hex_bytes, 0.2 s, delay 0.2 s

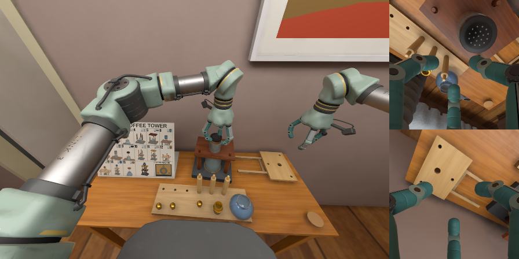R 446 378 396, 0 100 0, -100 0 3, 61, tips 0 -39 146, 33 19 146, -33 19 146. L 93 355 391, 1 100 2, 39 -2 92, 44, tips 0 30 146, 26 -15 146, -26 -15 146. Base. Camera 645, 0 62 78, 100 0 0

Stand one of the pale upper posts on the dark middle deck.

80080080080080080091B8008008008008008008008008007F86AE99A7B17F869EC798007AB7E37A08447D68588397E0800800800
